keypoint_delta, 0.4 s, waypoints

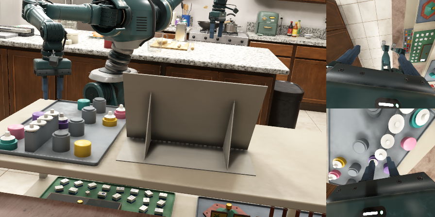R -341 355 1210, -1 100 0, -86 -1 -52, 34. L 288 184 1960, 0 100 0, -47 0 -88, 110. Base. Camera 494, 2 29 96, 100 -8 0

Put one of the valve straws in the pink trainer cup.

R499548501503500497499500504 L500500500 B500500500
